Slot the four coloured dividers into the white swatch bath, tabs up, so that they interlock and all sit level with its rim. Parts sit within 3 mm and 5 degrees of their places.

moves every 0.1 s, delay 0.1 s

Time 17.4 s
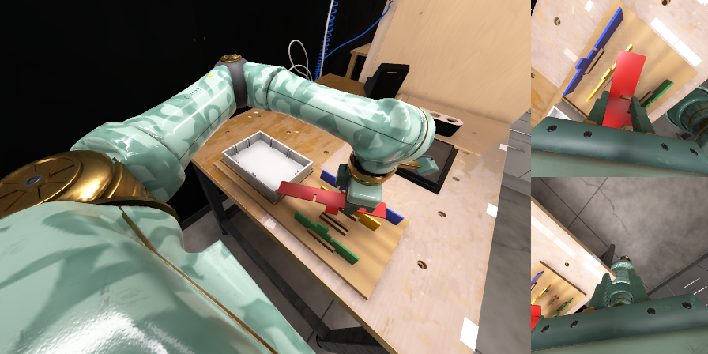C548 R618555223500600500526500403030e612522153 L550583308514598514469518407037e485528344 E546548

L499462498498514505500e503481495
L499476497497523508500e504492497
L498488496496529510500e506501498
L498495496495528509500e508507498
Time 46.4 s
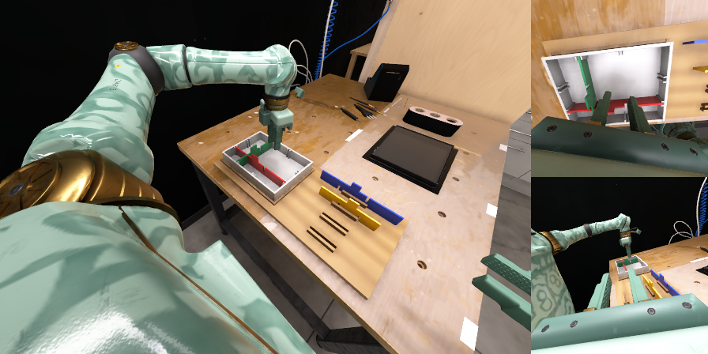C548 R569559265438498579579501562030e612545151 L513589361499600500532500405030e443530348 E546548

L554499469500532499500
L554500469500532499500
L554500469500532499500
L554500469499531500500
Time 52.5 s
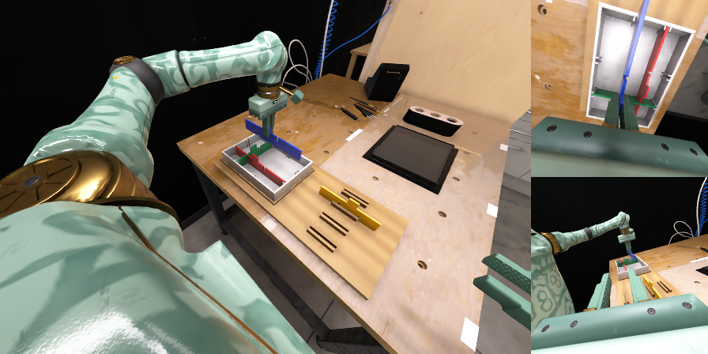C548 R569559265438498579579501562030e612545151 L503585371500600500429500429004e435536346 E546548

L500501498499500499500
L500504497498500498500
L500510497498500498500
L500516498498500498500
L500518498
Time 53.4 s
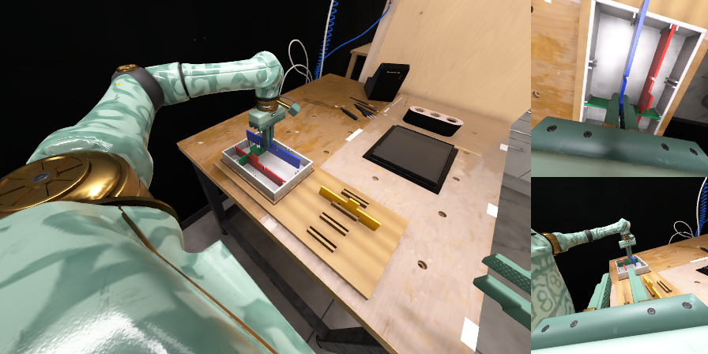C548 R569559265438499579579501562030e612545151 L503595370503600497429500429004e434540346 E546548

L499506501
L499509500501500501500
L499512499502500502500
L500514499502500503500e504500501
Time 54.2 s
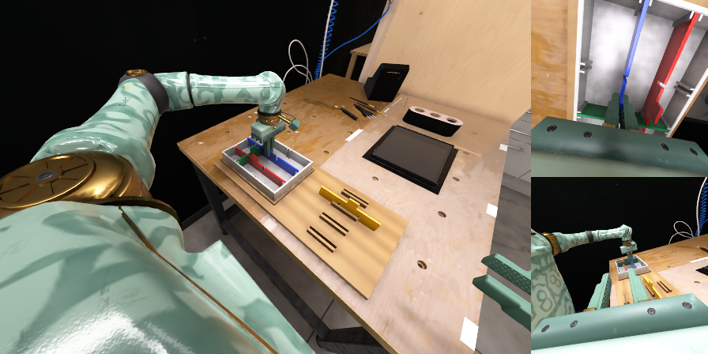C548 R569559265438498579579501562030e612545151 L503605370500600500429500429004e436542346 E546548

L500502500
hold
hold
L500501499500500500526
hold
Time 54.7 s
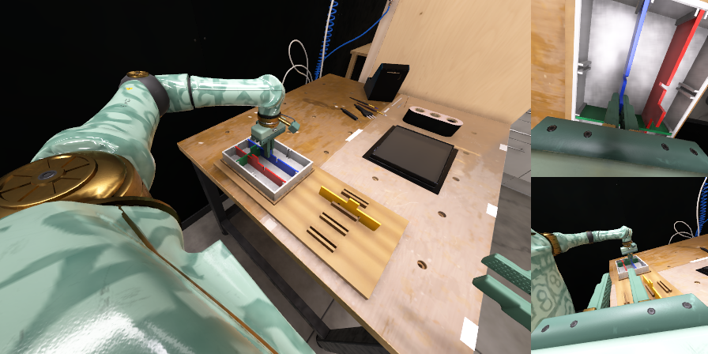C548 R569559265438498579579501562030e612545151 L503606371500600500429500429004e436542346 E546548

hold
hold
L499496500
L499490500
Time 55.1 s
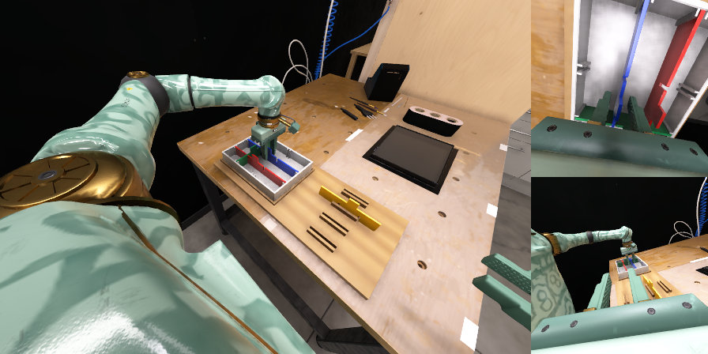C548 R569559265438498579579501562030e612545151 L503606370500600500429500430030e436542346 E546548

L500478500
L500464499
L504462495
L512473488
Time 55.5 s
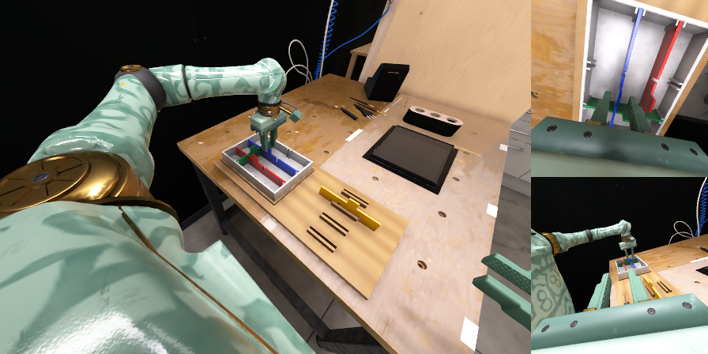C548 R569559265438498579579501562030e613545151 L504593370501600500429501429030e436538346 E546548

L523485478
L533494468500500501500
L540499461
L544500458
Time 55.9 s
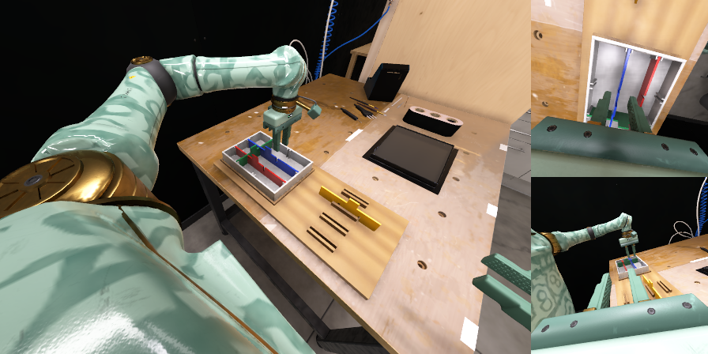C548 R569559265438498579579501562030e612545151 L517589357499600501429500429030e446536349 E546548

L545499456
L544499456
L544500457
L544500457e549493494
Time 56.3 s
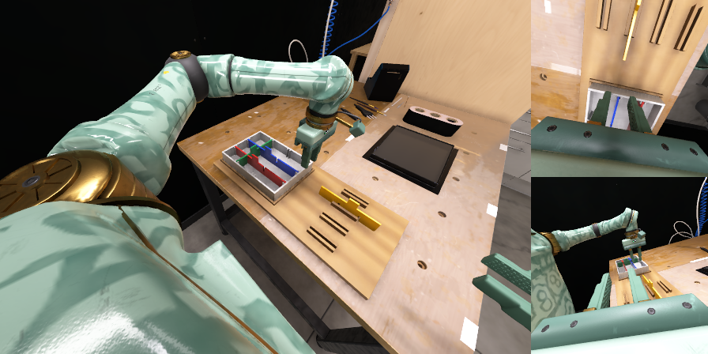C548 R569559265438498579579501562030e612545151 L537589339499600501429500429030e466534349 E546548

L544500457e550493490
L543501458e550495486
L539504463
L530507471
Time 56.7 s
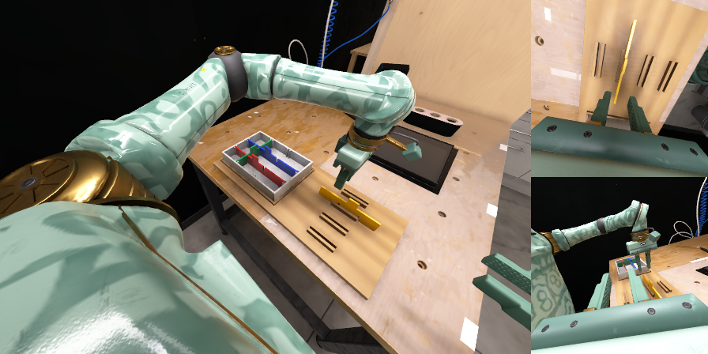C548 R569559265438498579579501562030e612545151 L555590321499600500429500429030e488532343 E546548

L519509481
L509507492
L502504498
L500502500
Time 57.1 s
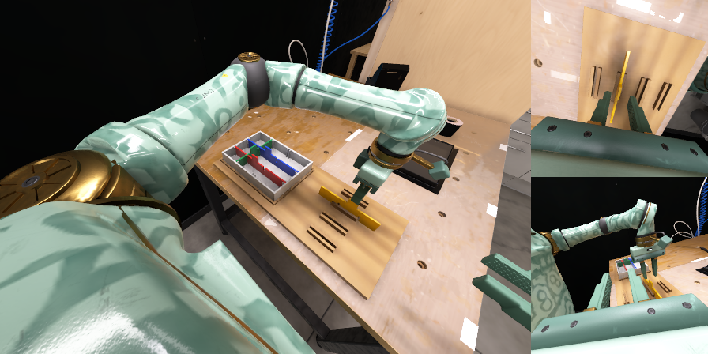C548 R569559265438498579579501562030e612545151 L561593316499600500429500429030e494533341 E546548

hold
hold
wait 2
L499503500
L500507500499500500503
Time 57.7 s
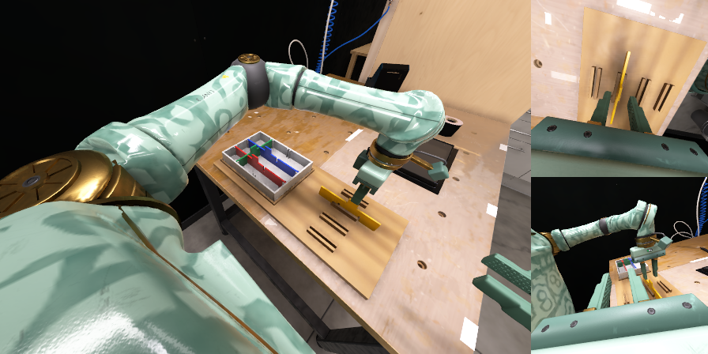C548 R569559265438498579579501562030e612545151 L561594316500600500429500429030e494534341 E546548

L500515500
L500522500500500500489
L499525500
L499523500500500500494
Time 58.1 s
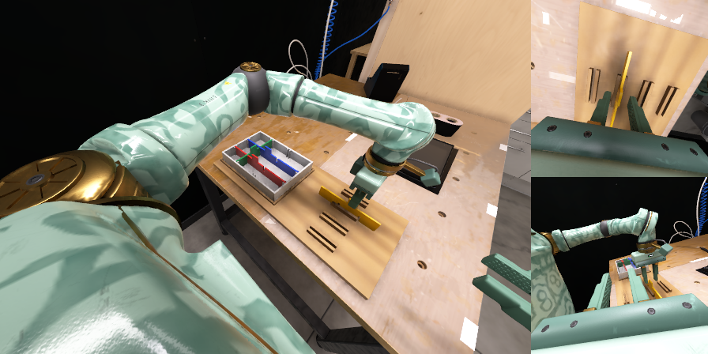C548 R569559265438498579579501562030e612545151 L561601316499600499429499429022e494540341 E546548

L500515500
L500507499
hold
hold
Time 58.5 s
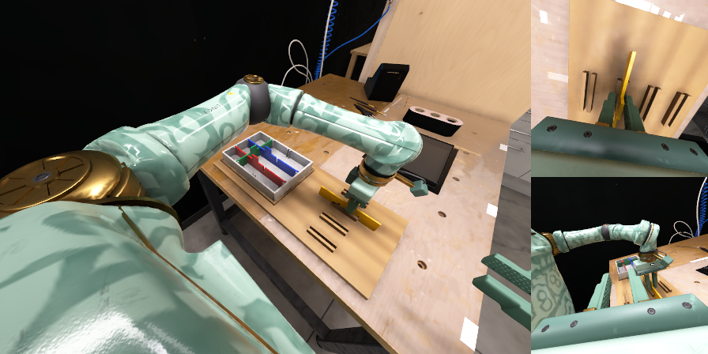C548 R569559265438498579579501562030e612545151 L561607316499600499429499429016e494542341 E546548

hold
L500499500500500499484
hold
hold
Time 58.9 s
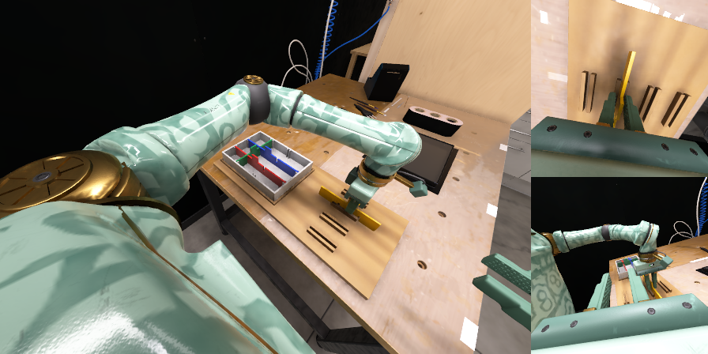C548 R569559265438498579579501562030e612545151 L561607316500600499429500429004e494543341 E546548

hold
hold
hold
L500495500
L499487500
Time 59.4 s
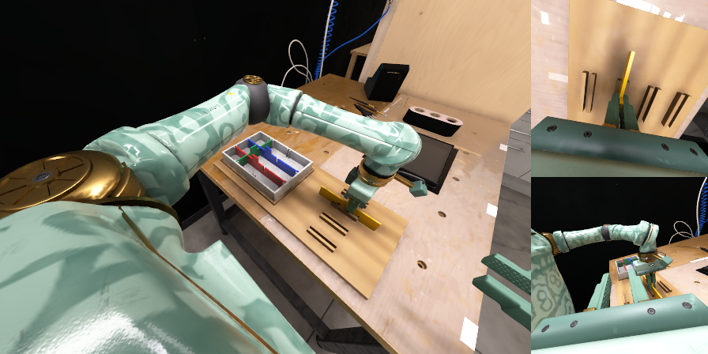C548 R569559265438498579579501562030e612545151 L561607316500600499429500429004e494542341 E546548

L499472500
L499459500
L497452502500502501500
L493454505500505501500
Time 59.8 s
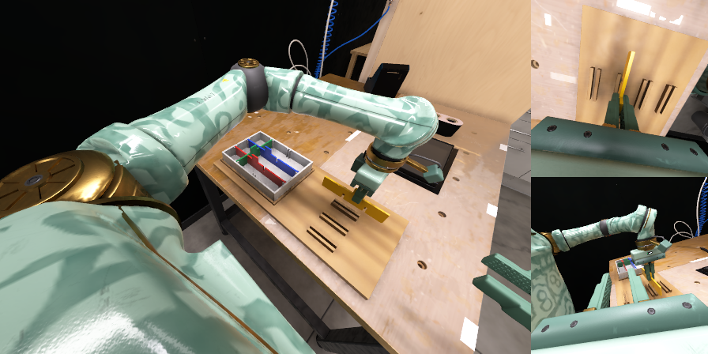C548 R569559265438498579579501562030e612545151 L560591316500600499428500430004e493532341 E546548

L483467512500513501500
L471481521500523500500
L461492530500532500500
L454498535500537501500
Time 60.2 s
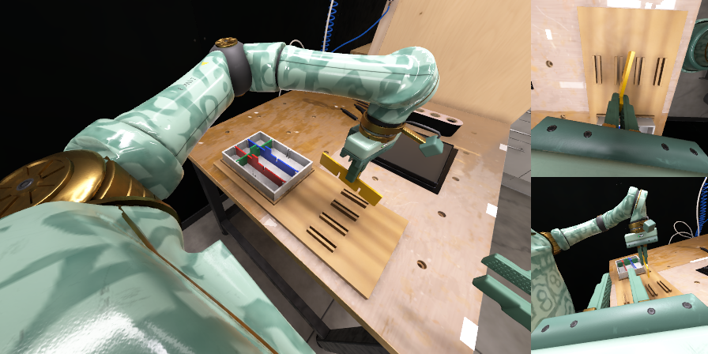C548 R569559265438498579579501562030e612545151 L549581325501600500410500456004e480530346 E546548

L450501537500540501500
L449500538500541501500
L449500538501541501500
L450501538501541500500
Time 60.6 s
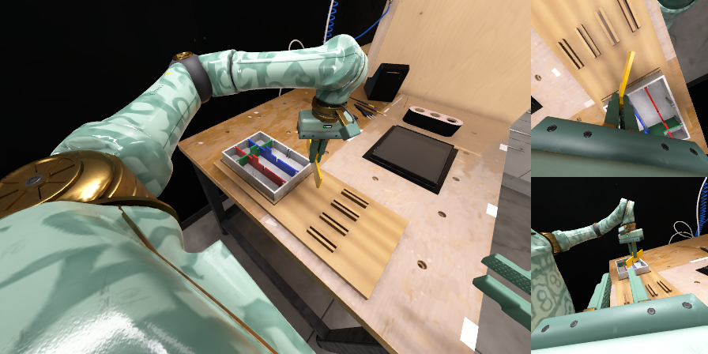C548 R569559265438498579579501562030e612545151 L528581341500600500401500514004e457536350 E546548

L451501537500540501500
L454501534500537501500
L463504527500529501500
L473507520501521500500
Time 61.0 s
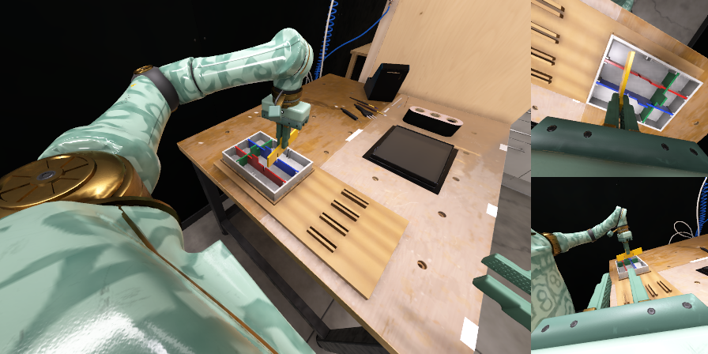C548 R569559265438499579579501562030e613545151 L509582355500600499422500563004e439541347 E546548

L486508511501511500500
L495507504500504500500
L499506501
L499504500
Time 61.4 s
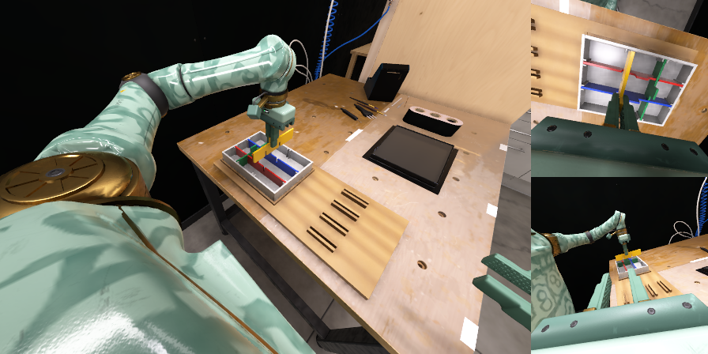C548 R569559265438498579579501562030e612545151 L505585358500600500429500571004e436543346 E546548

hold
hold
hold
L499501499499500502500
L499503499498501503500
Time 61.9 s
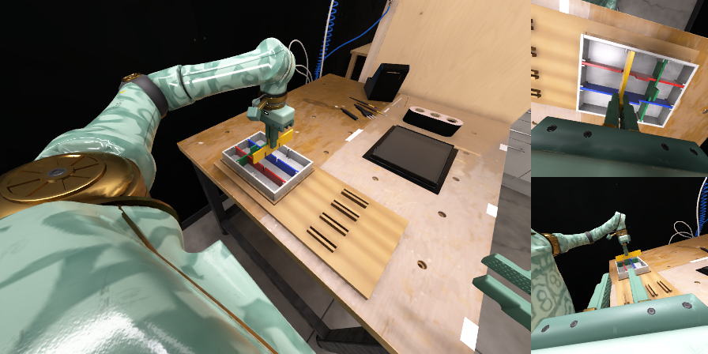C548 R569559265438498579579501562030e612545151 L505586358500600500429500570004e436543346 E546548

L499509499497501503500
L498515499496500503500
L498518500
L499518500
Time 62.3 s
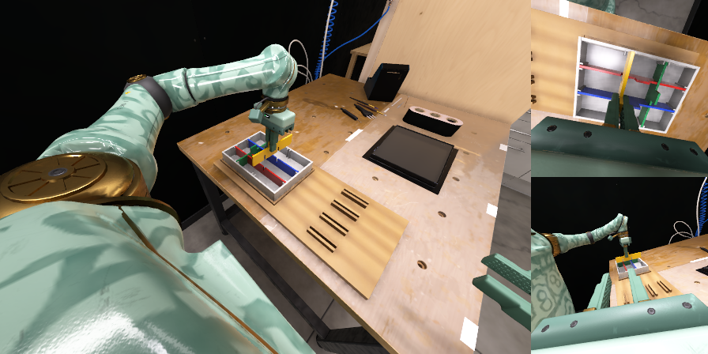C548 R569559265438498579579501562030e612545151 L505591358495600495429500571004e437545347 E546548

L500513499500500500500
L500508499
L500506500
L501506501
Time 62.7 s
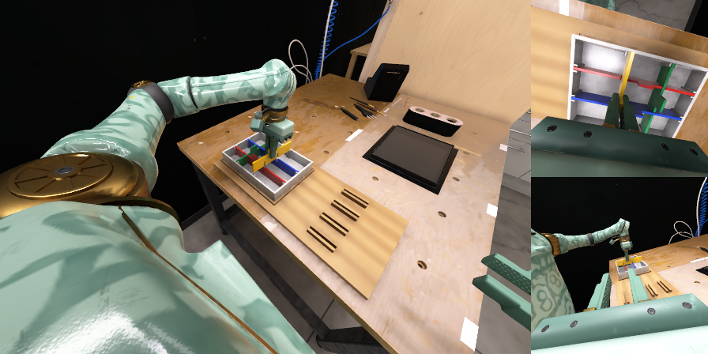C548 R569559265438498579579501562030e612545151 L505596358495600495430500571004e437547346 E546548

L501509501502500498500
L500513500503500497500
L499515499503500497500
L499515499503500497500
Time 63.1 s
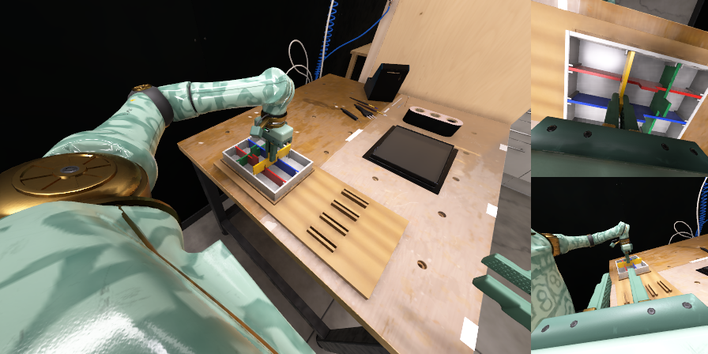C548 R569559265438498579579501562030e613545151 L505601358497600497430500571004e436550346 E546548

L499512499
L499509499
L500505499
L500503499
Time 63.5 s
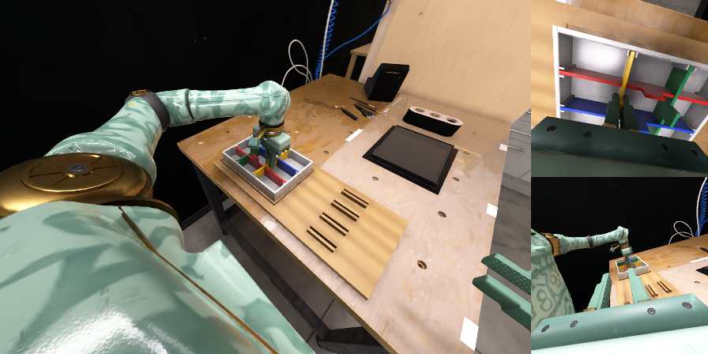C548 R569559265438498579579501562030e612545151 L504606358499600500430500571004e434551345 E546548

hold
hold
L500501499500500500526
hold
hold
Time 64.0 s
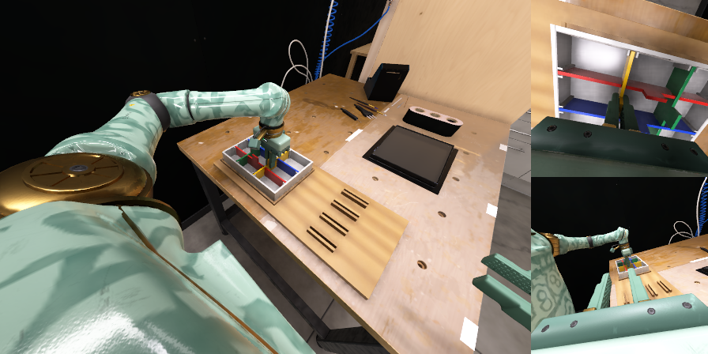C548 R569559265438498579579501562030e612545151 L505606358499600500429499571028e434551345 E546548

L499500500
L499497500
L500492500
L500480500
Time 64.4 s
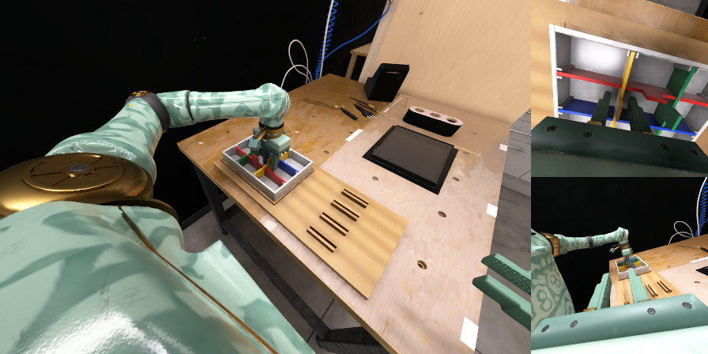C548 R569559265438498579579501562030e612545151 L504606358499600500429500571030e434551345 E546548

L499466500
L496455499
L492451498
L481453495
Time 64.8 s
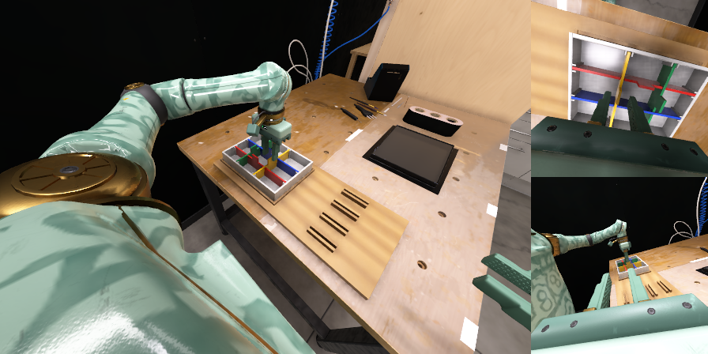C548 R569559265438498579579501562030e612545151 L503590357500600500429500571030e433544345 E546548

L466457491
L459468489
L463482490
L474493493499500501500
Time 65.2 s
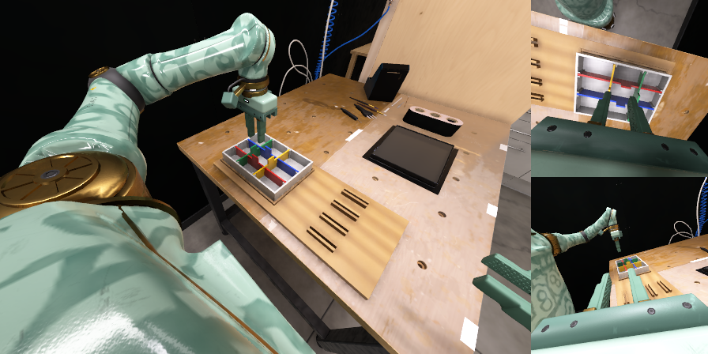C548 R569559265438498579579501562030e613545151 L490574354500600500429500571030e420538340 E546548

L487498497
hold
L499500500
hold
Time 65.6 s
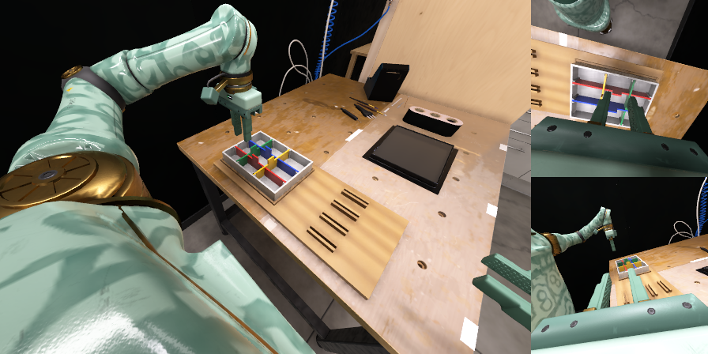C548 R569559265438498579579501562030e612545151 L485573352499600500429500571030e417538338 E546548

hold
hold
hold
hold
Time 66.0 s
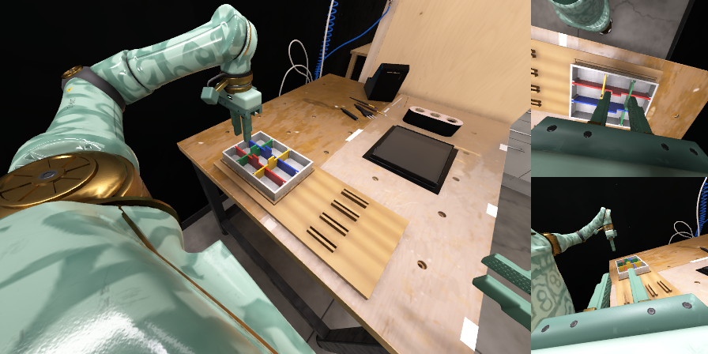C548 R569559265438498579579501562030e612545151 L485573353499600499429500571030e417538338 E546548

hold
hold
hold
hold
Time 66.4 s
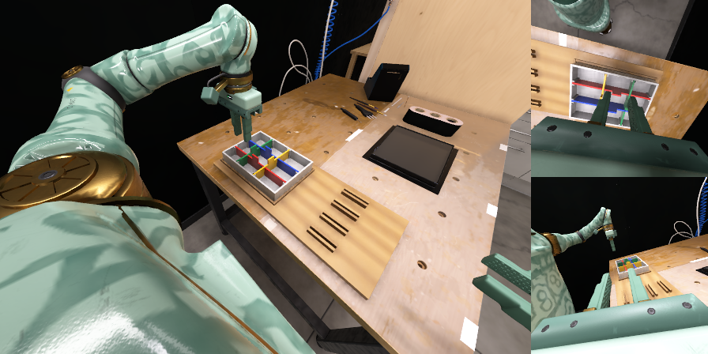C548 R569559265438498579579501562030e612545151 L485573353499600499429500571030e417538338 E546548

done
